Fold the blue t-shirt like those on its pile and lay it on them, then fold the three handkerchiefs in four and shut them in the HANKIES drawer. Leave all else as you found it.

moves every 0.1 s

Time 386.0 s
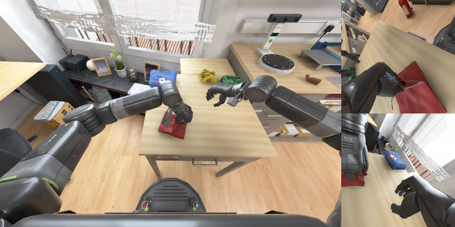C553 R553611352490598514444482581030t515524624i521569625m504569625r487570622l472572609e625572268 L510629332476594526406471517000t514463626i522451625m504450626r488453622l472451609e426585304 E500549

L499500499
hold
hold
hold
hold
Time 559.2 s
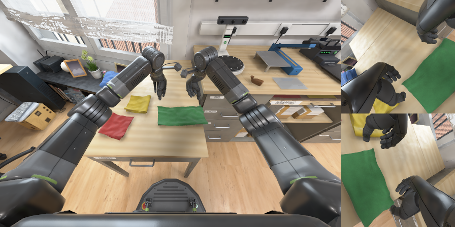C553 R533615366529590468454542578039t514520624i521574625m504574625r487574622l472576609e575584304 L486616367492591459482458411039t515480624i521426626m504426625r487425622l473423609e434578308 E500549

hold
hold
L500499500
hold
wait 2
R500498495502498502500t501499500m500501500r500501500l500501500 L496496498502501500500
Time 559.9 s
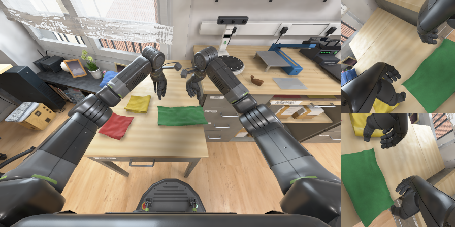C553 R533615366529590468454542578039t514520624i521574625m504574625r487574622l472576609e575584304 L486616367492591458482458411039t515480624i521426626m504426625r487425622l473423609e434578308 E500549

R501497491504496504500t501498500i500501500m500502500r500502500l500502500 L491494497503501500500m500501500r500501500
R503496486507493506500 L486491495504501499500
R504496484509492508500t500497500i500502500m500502500r500502500l500502500 L483490494505501499500t500499500i500501500l500501500
R505497483509491509500i500502500 L481489493505501499500
R506498484509491509500t500497500i500503500m500502500r500502500l500502500 L481490493505501499500t500499500r500501500
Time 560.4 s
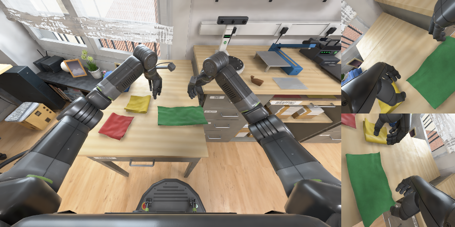C553 R534614360521596483441526576044t515517624i521576625m504577625r487577622l472579609e585591297 L479612365492594466480465409038t515480624i521427625m504426625r487426622l473424609e424579306 E500549

R506498486509491509500i500502500 L481492493505501498500m500501500e475501492
R507498487508491509500t500498500i500502500m500502500r500502500l501502500 L481493493505501498500m501500500l500501500
R508499488508491510500 L480494493505501499500t500499500i500501500m500501500
R509501489507490511500t500498500i500502500m500502500r500502500l500502500 L480495492505501499500t499500500r500501500
R511503490507489512500 L480497492505500499500t500496500i500503500m500501500
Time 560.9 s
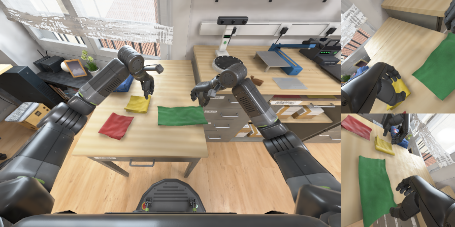C553 R537614355505600501426503567049t515515624i521579625m504579625r487579622l473581609e597598285 L469609363494597475477475406037t515479624i521428625m504427625r487427622l472425609e411581301 E500549

R513504491507489513500t500498500i500502500m500502500r500502500l500502500 L480498492504500499500t500499500i500501500m500501500l500501500
R515505491507490513500 L479499492503500499500
R515507491507490513500t500498500i500502500m500502500r500502500l500502500 L478499491503501499500
R515508492506489513500i500501500 L479500491503501499500
R515509494506489513500i500501500r500502500l500501500 L479500491503500499500i500501500r500501500
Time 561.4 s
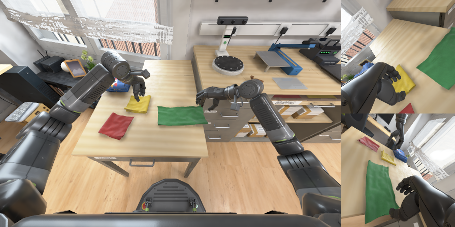C553 R544617351480597512416477550054t515512624i521581625m504582625r487582622l472584609e606603270 L458609359495598482476482405034t515478624i521429625m504428625r487427622l472426609e400583294 E500549

R514509496507490513500t500499500i500501500l500501500 L478500490503500499500t500499500i501500500m500501500
R512510497507490513500t500499500m500501500 L478500490503500499500t500501500i500501500m500500501l500501500
R510510498505491513500 L477500490503500499500t500499500m500501500
R510511499504492512500i500501500 L477500490504500499500r500501500
R509512500504492512500 L477501489504501499500
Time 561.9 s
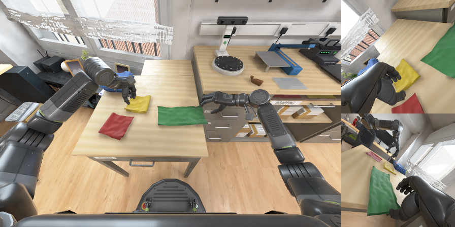C553 R550623350455588517418452532056t515511624i521582625m504583625r487583622l472585609e605609264 L447609354497599488476488404033t515478624i521430625m504429625r488429622l472427609e389584284 E500549

R509513500504492512500t500499500r500501500l500501500 L477501488503501499500l500501500
R508515499504493511500 L477502488503500499500t500499500m500501500
R507516499504493511500 L477503488503500499500t499500500m500501500
R505517499503493511500 L476503488503500499500t500499500
R503518500503493511500 L475503488503500499500r500501500
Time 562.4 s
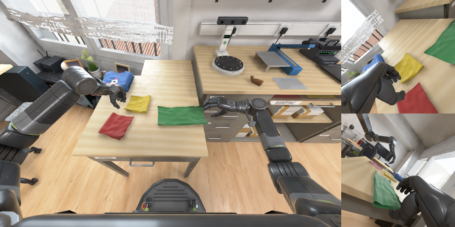C553 R553631351435575515427433517057t515511624i521583625m504583625r487584622l472586609e598613267 L435611349499600494475494403032t515477624i521430625m504430625r488429622l472427609e379583271 E500549

R501519500502495509500 L475504487503500499500i500501500
R500520499502496507500 L476505487503500500500
R500518498501497505500 L480504489503500500500e484487475
R500514498501498504500 L486503491502500499500
R500507499 L492501495
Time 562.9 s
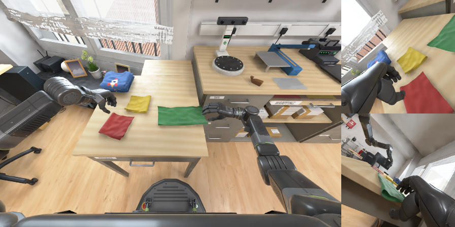C553 R553640350425565512436424510057t515511624i521583625m504583625r487584622l472586609e592613272 L424614344500600500475500403031t515476624i521431625m504430625r488430622l472427609e370577258 E500549

R501502500500499501500
hold
R500499499
hold
hold
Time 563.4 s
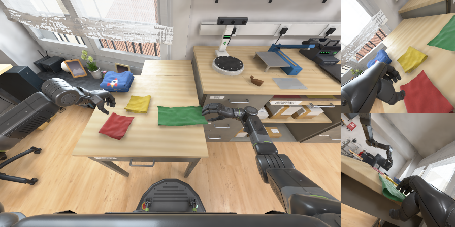C553 R553641350424564511437423509057t515511624i521583625m504583625r487584622l472586609e592613273 L423614343500600500475500403031t515476624i521431625m504430625r488430622l472427609e370577258 E500549

R494499499l500499500
R488500499t500501500i500499500r500499500
R486500499m500499500
R488500499m501500500r500498500l500499500
R490500499t500505500i500498500m500499500
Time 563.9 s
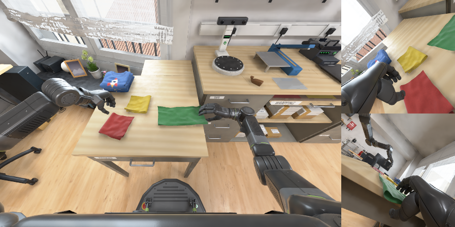C553 R548641350424564511436423509056t515511624i521582625m504582625r487583622l472585609e590615272 L423614343500600500475500403031t515476624i521431625m504430625r488430622l472427609e370577258 E500549

R492500500t500502500i500499500m500499500l500499500
R494502500t500504500i500497500
R496504499t500499500i500499500r500499500l500499500
R498507499m500499500
R499508499t500499500
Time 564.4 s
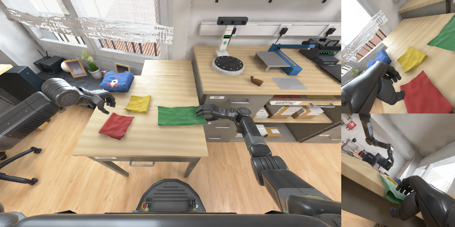C553 R544643350424564511436423510052t515514624i521580625m504581625r487581622l472583609e588615272 L423614343500600500475500403031t515476624i521431625m504430625r488430622l472427609e370577258 E500549

hold
hold
R502500499
R504500500
R506499500
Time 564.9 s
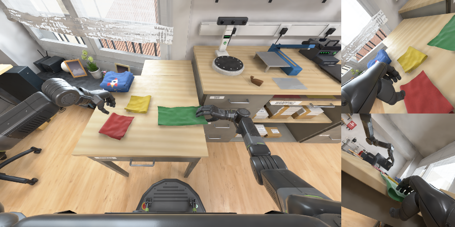C553 R545645350424564511437423509053t515513624i521581625m504581625r487581622l472583609e588615273 L423614343500600500475500403031t515476624i521431625m504430625r488430622l472427609e370577258 E500549

R506499500m500499500
R506499499
R506499499m500498500
Ri500498500
Rt500497500i500501500m500501500r500502500l500502500
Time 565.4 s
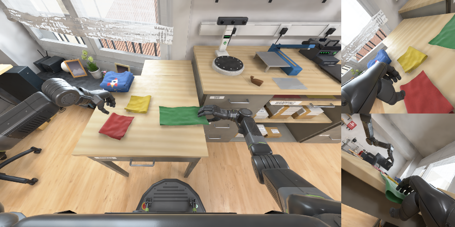C553 R547644350424564512437423509052t515513624i521581625m504581625r487581622l472583609e588615273 L423614343500600500475500403031t515476624i521431625m504430625r488430622l472427609e370577258 E500549

R500497499m500502500
R500494499500500502500i500502500m500503500r500503500l500502500
R500493500t500497500i500504500m500504500r500504500l501502500
R498494500501500502500
R494495500l501502500
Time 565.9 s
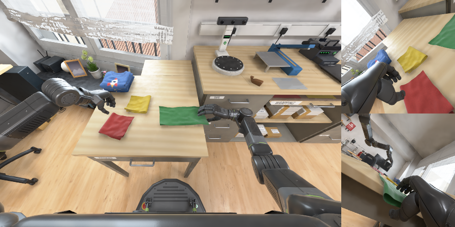C553 R547642350423562512438422509060t515510624i521584625m504585625r487585622l473587609e588615273 L423614343500600500475500403031t515476624i521431625m504430625r488430622l472427609e370577258 E500549

R491497499500500501500l500501500
R486498499
R484499500
R489499500
R496500499
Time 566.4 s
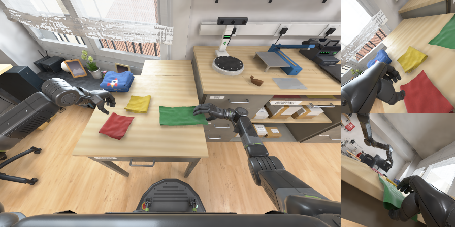C553 R541642351422562512439421509061t515509624i521585625m504585625r487586622l473588609e586617272 L423614343500600500475500403031t515476624i521431625m504430625r488430622l472427609e370577258 E500549

Re504499499
R501499499
hold
hold
R501499499t500502500i500497500m500497500r500497500l500498500
R503498499500500501500t501504500i500498500m500499500r500494500l500494500
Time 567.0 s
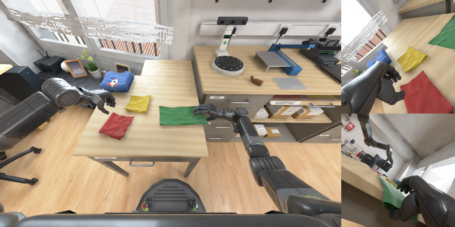C553 R541642350422562512439421509061t515509624i521585625m504585625r487586622l473587609e587616272 L423614343500600500475500403031t515476624i521431625m504430625r488430622l472427609e370577258 E500549

R504498499t500502500i500498500m500498500r500498500l500498500
R505498499501500501500t500505500i500495500m500495500r500495500l500496500
R505498499501500501500t500504500r500496500l500497500
R505497499t500504500i500495500m500495500r500495500l500495500
R504496499t500504500i500495500m500495500r500495500l500496500
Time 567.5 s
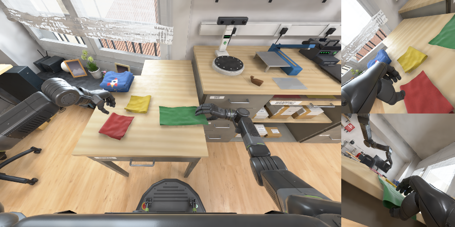C553 R543641350421560512440420509049t515515624i521579625m504579625r487578622l473580609e587616272 L423614343500600500475500403031t515476624i521431625m504430625r488430622l472427609e370577258 E500549

R504496499t500504500i500495500m500495500r500495500l500495500
R505496499t500504500i500495500m500495500r500495500l500495500
R505495499t500504500i500495500m500495500r500495500l500495500
R504495499t500504500i500495500m500495500r500495500l500496500
R504495499t500504500i500495500m500495500r500495500l500495500
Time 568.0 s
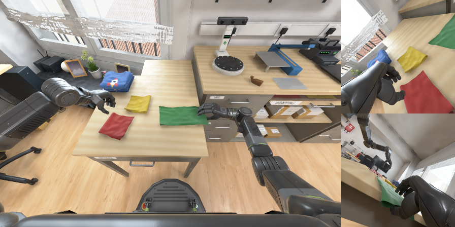C553 R545639350421560512440420509036t515520624i521571625m504571625r487571622l472573609e589615272 L423614343500600500475500403031t515476624i521431625m504430625r488430622l472427609e370577258 E500549

R503495499t500505500i500495500m500495500r500495500l500495500
R502494499500500499500t500507500i500495500m500495500r500495500l500495500
R501495499t500505500i500495500m500495500r500496500l500495500
R502496499499500499500t500505500i500495500m500495500r500495500l500495500
R502497499499500499500t500505500i500495500m500495500r500496500l500495500
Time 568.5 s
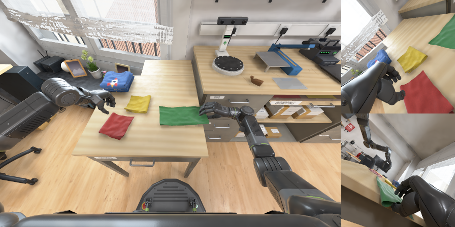C553 R546637350422561512439421509021t515527625i521563625m504564625r487564622l472565609e590615271 L423614343500600500475500403031t515476624i521431625m504430625r488430622l472427609e370577258 E500549

R501498499500500498500t500505500i500495500m500495500r500495500l500495500
R501499498t500505500i500495500m500495500r500496500l500496500
R502499498500500499500t500505500i500495500m500494500r500495500l500495500
R502499499500500499500t500505500i500494500m500494500r500495500l500494500
R501499500500500498500t500505500i500494500m500494500r500495500l500494500
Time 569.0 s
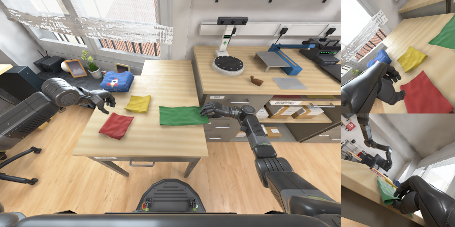C553 R547637350424563512437423509006t515535625i521556626m504556626r487557622l472558609e591615271 L423614343500600500475500403031t515476624i521431625m504430625r488430622l472427609e370577258 E500549

Rt500505500i500494500m500494500r500494500l501494500
Rt500505500i500494499m500494500r500494500l501494500
Rt500506500i500494499m500494500r500494500l501495500
Rt500508499
Rt500508497m500496498
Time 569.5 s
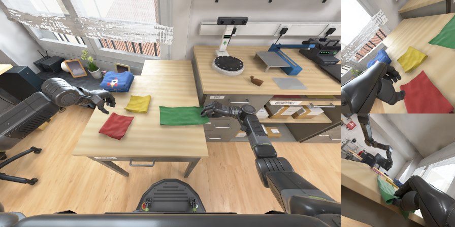C553 R547637350425565512436424510000t515537626i522551626m504549627r487548622l473550610e591615271 L423614343500600500475500403031t515476624i521431625m504430625r488430622l472427609e370577258 E500549

Rt501517495i499491497m501495497
Rt502524491i498487495m501493496
Rt502526490i498486494
Ri498486494
hold
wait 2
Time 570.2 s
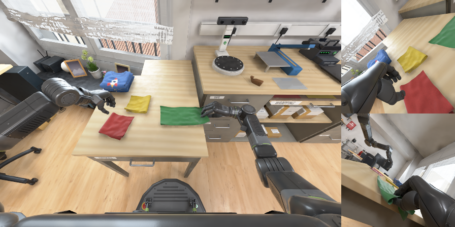C553 R547637350424564512436424510000t516539625i523551626m504547626r487548622l473549609e591615271 L423614343500600500475500403031t515476624i521431625m504430625r488430622l472427609e370577258 E500549

R500494499500500499500
R499489499500500497500
R498484499499500495500
R496482499499500494500
R494480499499500492500
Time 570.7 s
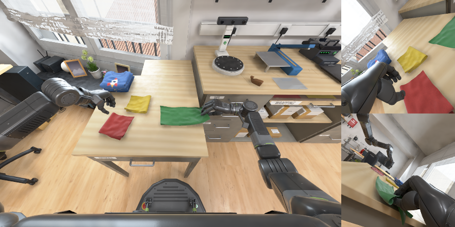C553 R546631350429569511431428510000t516539625i523552626m504547626r487548622l473549609e594614270 L423614343500600500475500403031t515476624i521431625m504430625r488430622l472427609e370577258 E500549

R491479499499500491500
R488479499498500489500
R486480499498500487500
R484481499498500487500
R482482500498500487500
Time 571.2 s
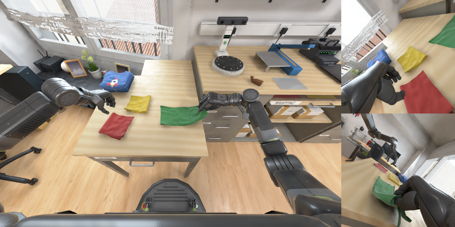C553 R540622350445583508418444512000t516539625i523552626m504547626r487548622l473549609e598610272 L423614343500600500475500403031t515476624i521431625m504430625r488430622l472427609e370577258 E500549

R478484500498500485500
R476485500498500483500
R474486499498499482500
R471488499498499482500
R469491499497499482500
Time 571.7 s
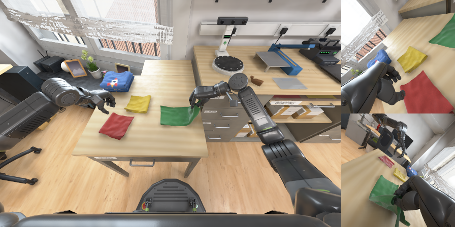C553 R527615350473596504405473513000t516539625i523552626m504547626r487548622l473549609e595602283 L423614343500600500475500403031t515476624i521431625m504430625r488430622l472427609e370577258 E500549

R469494499497499482500
R469497499498500482500
R469501499498500482500
R470504499498500482500
R470506499498500482500
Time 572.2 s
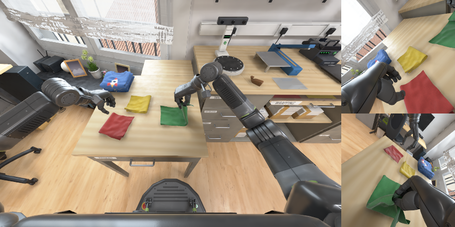C553 R512616349506600499401506513000t516539625i523552626m504547626r487548622l473549609e582594297 L423614343500600500475500403031t515476624i521431625m504430625r488430622l472427609e370577258 E500549

R472508500498500482500
R474509500498500483500
R477510499498500485500
R479512499499500487500
R482515499499500487500
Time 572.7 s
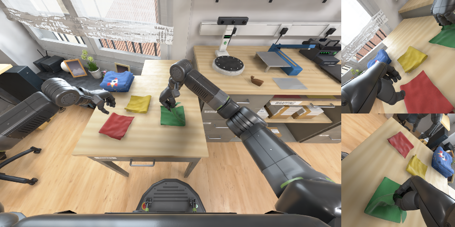C553 R500621349536593495408536512000t516540625i523552626m504547626r487548622l473549609e564587305 L423614343500600500475500403031t515476624i521431625m504430625r488430622l472427609e370577257 E500549

R484516499499500487500
R487515499499500489500
R491511499499500492500
R497506499
hold
